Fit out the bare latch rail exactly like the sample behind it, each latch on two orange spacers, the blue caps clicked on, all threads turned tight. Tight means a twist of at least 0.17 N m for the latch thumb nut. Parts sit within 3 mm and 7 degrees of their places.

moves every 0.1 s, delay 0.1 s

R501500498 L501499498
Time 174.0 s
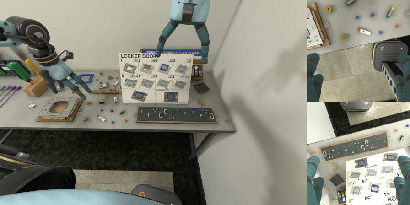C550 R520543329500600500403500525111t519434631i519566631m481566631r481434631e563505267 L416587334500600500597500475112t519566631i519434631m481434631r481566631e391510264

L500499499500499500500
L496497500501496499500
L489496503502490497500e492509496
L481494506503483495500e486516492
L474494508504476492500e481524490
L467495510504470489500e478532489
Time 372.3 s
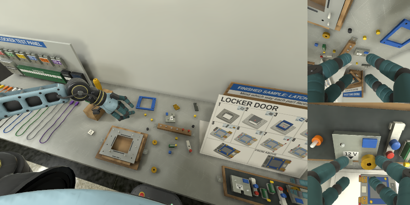C550 R639636257505596528402500519039t518478631i519533632m481523631r481477631e617533186 L471612327562577514478500598020t519518631i519481631m481482631r481518631e380553272

R471501521i500488498
R466500501i500494499
R475499481i500499500
R484497469
R489498464
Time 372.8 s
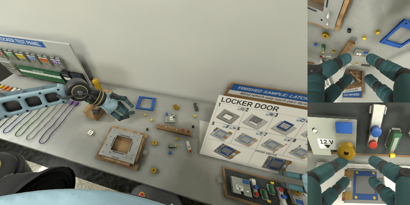C550 R631636260506595529402501519032t518474631i519522631m481523631r481477631e617534187 L471612326562577514478500598020t519518631i519481631m481482631r481518631e379553271

R506499467
R527498477t501512498
R533499497t501506499
R524501518t500501500
R515502530
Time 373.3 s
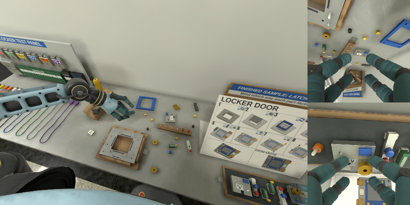C550 R638636252506596529402500519028t519478631i519523631m481523631r481477631e615529185 L471612327562577514478500598020t519518631i519481631m481482631r481518631e380553272

R510500535
R494500534t500499500
R472502524i500487498e504508504
R467501502i500493499e497497495
R476499482500498500500i500498500e493489491
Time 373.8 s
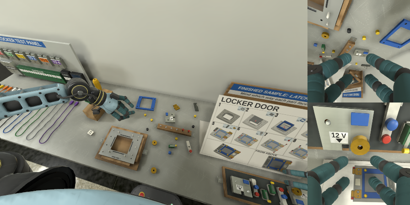C550 R634636262505596528402500519030t518477631i519523631m481523631r481477631e618535188 L471612326562577514478500598020t519518631i519481631m481482631r481518631e379553270

R493499477495481500500e496493496
R506502484488463500500i500501500
R508503488487464501500
R505500494493477501500
hold
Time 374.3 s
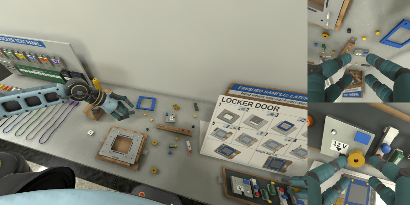C550 R633637257498598518401500486030t518476631i519523631m481523631r481477631e618534188 L471612326562577514478500598020t519518631i519481631m481482631r481518631e379553271

R500499500499497500500
hold
hold
hold
R500500499500501500500t500509500i500495500m500495500r500505500
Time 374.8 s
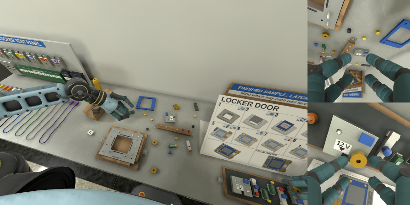C550 R633637257497599517402500481030t519477631i519523631m481523631r481477631e619535189 L471612326562577514478500598020t519518631i519481631m481482631r481518631e379553271

R500500499500502500500
R500500499500503500500t500504500i500495500m500495500
R499499499500505500500t500498500i500495500m500495500r500505500
R500499499500513500500i500500499m500495500
R502499500500521500500t500510497i500488496m500488496r500511496
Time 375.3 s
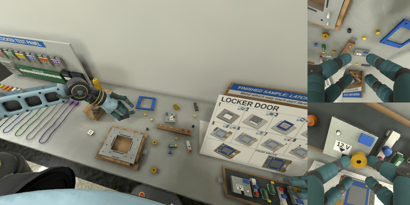C550 R633637257497599517401500485021t518481631i519519631m481517631r481483631e619535189 L471612326562577514478500598020t519518631i519481631m481482631r481518631e379553271

R504500500500527500500t500520492i500476489m500478489r500522489
R504500499500530500500t500526488i500467482m500471482r500529482
R503500498500531499500m500479487r500521487
R503499497500532499500i500467482r500520488
R502499496500532500500
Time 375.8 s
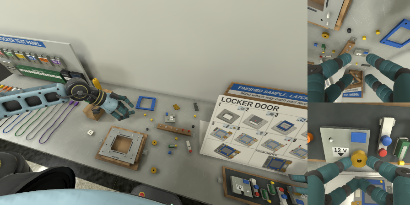C550 R635637257504599517403500524017t518484630i519517630m481505626r481495626e618534189 L471612326562577514478500598020t519518631i519481631m481482631r481518631e379553271

R502499496500530500500
R501499498500521500500
R501499499500512500500
hold
hold
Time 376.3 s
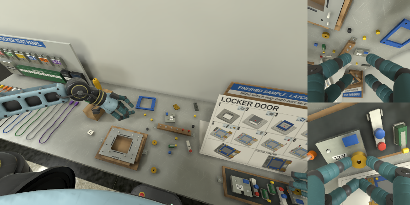C550 R636637256509599514416500554016t518484630i519517630m481505626r481495626e619534190 L471612326562577514478500598020t519518631i519481631m481482631r481518631e379553271

R499499499
hold
Rt501512496i500482493m500490495r500510495
R499498499t500501500i500501500m500499500r500499500
Rt500498500i500502500m500502500r500498500
R499497499t500496500i500504500m500504500r500496500
R499496499t500494500i500506500m500510502r500491502
R499495499t501493500i500506500m500513503r500488503
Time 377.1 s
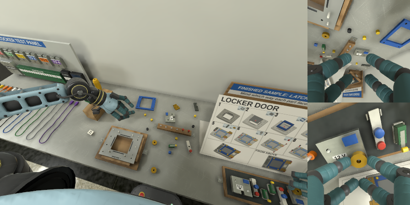C550 R636636256509599514416500554022t517481631i519520631m481508627r481492627e619534190 L471612326562577514478500598020t519518631i519481631m481482631r481518631e379553271

R497487498499498501500t501497500i500503500m500512503r500488503
R494473496496495502500m500509502r500491502
R483460495492492504500e491488487
R465452496488488506500m500503501r500497501
R446455501486485508500
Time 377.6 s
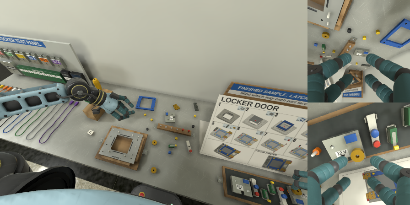C550 R634629255507599511414500551032t518476631i519525631m481522630r481478630e616531188 L471612326562577514478500598020t519518631i519481631m481482631r481518631e379553271

R432463506484483508500
R425475512483482507500m500501500r500499500
R422485517482482506500
R421493521482482505500
R421497524482483505500
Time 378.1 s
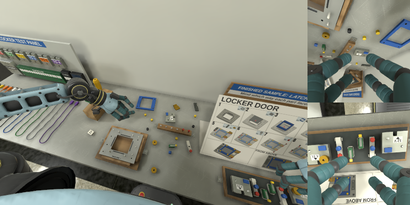C550 R607615258497599489404501529032t518476631i519525631m481524631r481476631e621536193 L471612326562577514478500598020t519518631i519481631m481482631r481518631e379553271

R421500526482483504500e504597590
R420500529482483503500e486584602
R420502533482482501500e471557609
R422505536482482500500e459530609
R426511540482482499500e450506604
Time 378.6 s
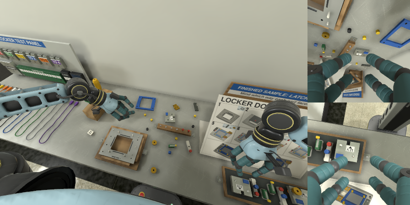C550 R574615269497592462400499505032t518476631i519525631m481524631r481476631e621570229 L471612326562577514478500598020t519518631i519481631m481482631r481518631e379553271

R432518543483483498500e440492596
R443528547483483497500e430484586
R456540551484483497500e421483573
R471545546486485497500e421486556
R486545534490488497500e433492537
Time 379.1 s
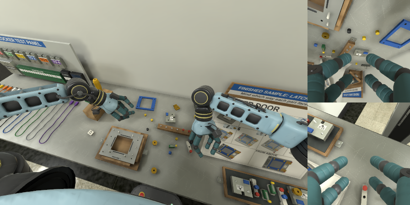C550 R548623287513578439402500479032t518476631i519525631m481524631r481476631e596569269 L471612326562577514478500598020t519518631i519481631m481482631r481518631e379553270

R496535520494492498500e452497521
R501521509
hold
hold
hold
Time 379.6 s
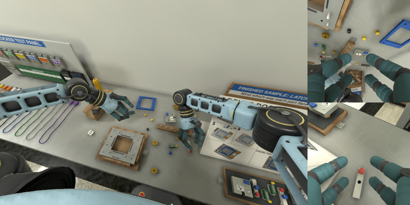C550 R545636296523570432405500468032t518476631i519525631m481524631r481476631e577568279 L471612326562577514478500598020t519518631i519481631m481482631r481518631e380553270

hold
hold
hold
R502500499
R502501499
hold
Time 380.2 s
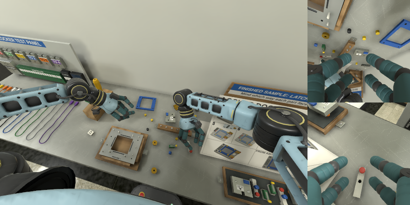C550 R545636297523571433405500468032t518476631i519525631m481524631r481476631e577568279 L471612326562577514478500598020t519518631i519481631m481482631r481518631e379553270

R501500498500499500500
hold
hold
hold
R500508499t500502499i500496499m500496499r500504499
R500516498t500509498i500486496m500486496r500514496
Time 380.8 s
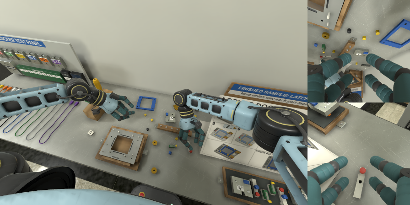C550 R545636297523570433406500467032t518476631i519525631m481524631r481476631e577568279 L471612326562577514478500598020t519518631i519481631m481482631r481518631e379553270

R500521498t500503500i500495499m500494499r500505499
R500520498t500510497i500485495m500485495r500515495
R500516498t500496501i500506502m500506502r500494502
R501511499
R500507499m500510503
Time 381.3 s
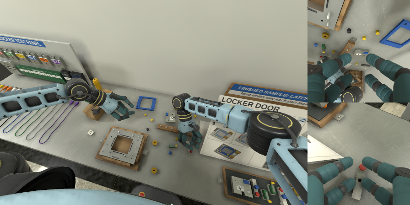C550 R545644296523570433406500467012t518484629i519513628m481512628r481488628e574572279 L471612326562577514478500598020t519518631i519481631m481482631r481518631e379553270

R500503499
hold
hold
Rt500504500i500496500m500496500r500504500
hold
Rt500504500i500496500
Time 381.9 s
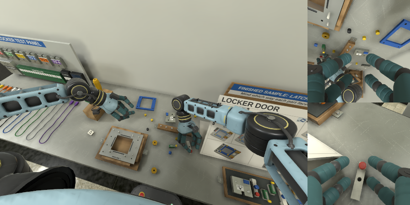C550 R545645297523571433406500467024t518480631i519520631m481519631r481480631e574573279 L471612326562577514478500598020t519518631i519481631m481482631r481518631e379553270

Rt500504500i500496500m500496500r500504500
Rt500504500i500496500m500496500r500504500
Rt500504500i500496500m500496500
Rt500504500i500496500m500496500r500504500
Rt500504500i500496500m500496500r500504500
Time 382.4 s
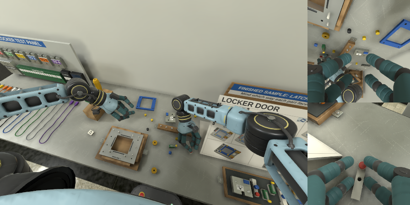C550 R545645297523571433406500467012t518486631i519515631m481515631r481485631e574573279 L471612326562577514478500598020t519518631i519481631m481482631r481518631e380553270

Rt500504500i500496500m500495500r500504500
Rt500504500i500496500m500501500r500499500
Rt500504501i500496501m500500499
Rt500504501i500496501
Rt500504500i500495500
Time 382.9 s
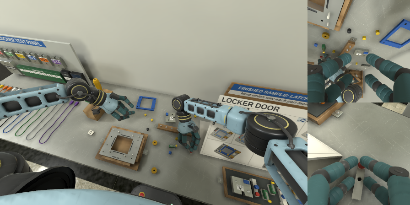C550 R545645297523571433406500467001t518492631i519510631m481515631r481486631e574573279 L471612326562577514478500598020t519518631i519481631m481482631r481518631e380553270

Rt500502499i500497499m500497500r500503500
R501497498t500504497i500493496m500492498r500507498
R501491498t500502498i500496497m500495498r500505498
R499478491r500504499e513485501
R496462478e524470501
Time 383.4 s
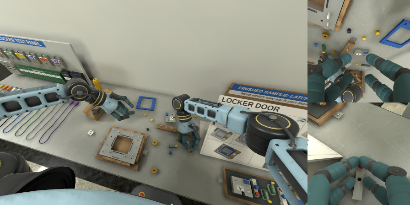C550 R545644296523571433406500467000t518494630i519507630m481514631r481487631e574572278 L471612326562577514478500598020t519518631i519481631m481482631r481518631e379553270

R498457459500501500500m500496499e538467495
R506463441500502500500i500497499e549471486
R519476432499504500500
R534487431499506500500
R547494435498507500500
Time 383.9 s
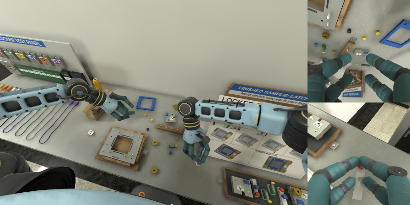C550 R547630277522572434405501469000t518494630i519507630m481514631r481487631e591561275 L471612326563577514478500598020t519518631i519481631m481482631r481518631e380552270

R556498441498507500500
R563499447498507500500e556488441
R567499453499507500500
R570499457499507500500
R572500461499507500500
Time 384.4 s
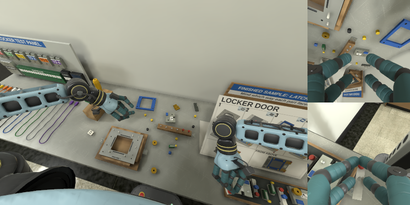C550 R571630255515571432402500479000t518494630i519507630m481514631r481487631e615557253 L471612326562577514478500598020t519518631i519481631m481482631r481518631e379553270

R574500464499507500500
R576500468499506499500
R577500471499506499500
R578500473499506499500
R579500476500506499500
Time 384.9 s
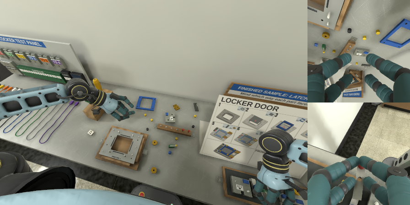C550 R598630243508571430401499488000t518494630i519507630m481514631r481487631e626554222 L471612326562577514478500598020t519518631i519481631m481482631r481518631e379553271

R580500479500506499500
R581499482500506499500
R581499485499506499500
R582499489499505499500
R582500494500503498500
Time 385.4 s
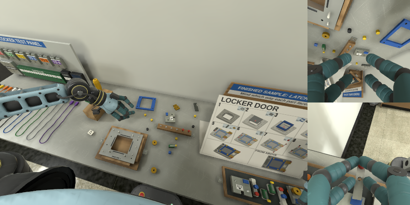C550 R635630234499571430400498500000t518494630i519507630m481514631r481487631e625554207 L471612326562577514478500598020t519518631i519481631m481482631r481518631e379553271

R581501500500502498500
R580503506e501504547
R569508512
R552514514
R532515512
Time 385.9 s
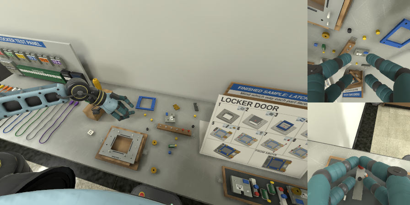C550 R666632236496571429400498504000t518494630i519507630m481514631r481487631e625555221 L471612326562577514478500598020t519518631i519481631m481482631r481518631e379553271

R515511507501498498500
hold
hold
R500499500
R500499500
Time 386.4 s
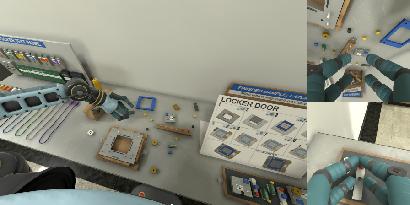C550 R672636238498571430400500502000t518494630i519507630m481514631r481487631e623560231 L471612326562577514478500598020t519518631i519481631m481482631r481518631e379553271

hold
hold
hold
hold
R499499497500502500500
R499499495500504500500
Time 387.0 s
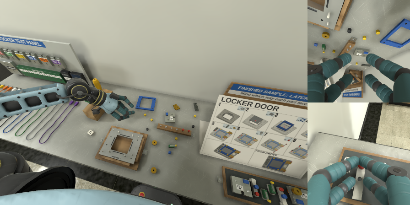C550 R673636238499571430400500502000t518494630i519507630m481514631r481487631e623560232 L471612326562577514478500598020t519518631i519481631m481482631r481518631e379553271

R499499493500506500500
R499499492500506500500
R498501493500505500500
R499503495
R499505497
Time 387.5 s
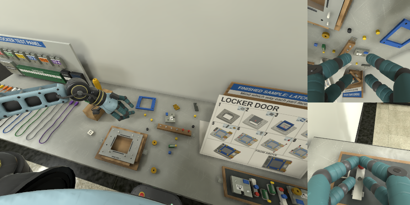C550 R672636236493571430400500509000t518494630i519507630m481514631r481487631e623561232 L471612326562577514478500598020t519518631i519481631m481482631r481518631e379553271

R499506499
R499506499
R499506499
R499507499
R499507499
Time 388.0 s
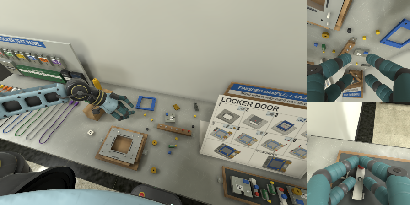C550 R672639236493571430400500510000t518494630i519507630m481514631r481487631e622563233 L471612326562577514478500598020t519518631i519481631m481482631r481518631e379553271

R499507499
hold
hold
R499499499
hold
hold
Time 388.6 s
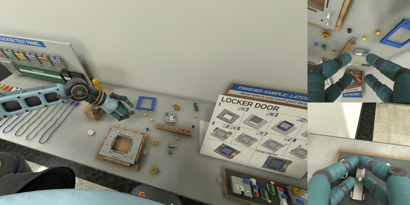C550 R672641236493571430400500510000t518494630i519507630m481514631r481487631e622565235 L471612326562577514478500598020t519518631i519481631m481482631r481518631e379553271

hold
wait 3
R499498499t500498500i500500499m500498499r500501499
Rt500491501i500508501m500502500r500496500
Rt500487501i500513501m500506500r500493500
Rt500488500i500512500m500506500r500493500
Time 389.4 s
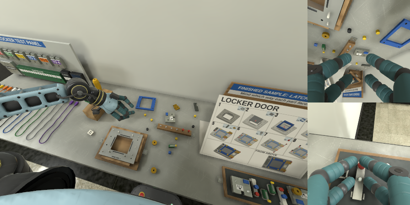C550 R672640236493571430400500510006t518488631i519511631m481516631r481485631e622564234 L471612326562577514478500598020t519518631i519481631m481482631r481518631e379553271

Rt500493500i500508500
R499496500
R498492500
R495482501501501500500
R488473502502501500500
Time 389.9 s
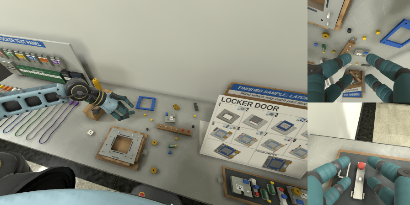C550 R672639236493571430400500510025t518479631i519521631m481521631r481479631e622564234 L471612326562577514478500598020t519518631i519481631m481482631r481518631e379553271

R468470508505502499500
R446474515508502499500
R428483521510503499500
R420490524511503499500
R417495525511504499500
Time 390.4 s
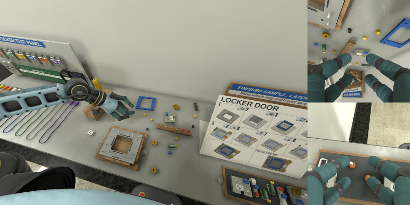C550 R654630242493578437401501512025t518479631i519521631m481521631r481479631e626554217 L471612326562577514478500598020t519518631i519481631m481482631r481518631e379553271

R417498525510504500500
R417499524510504500500
R417499524510504500500
R416499524511504500500
R416499524511504500500
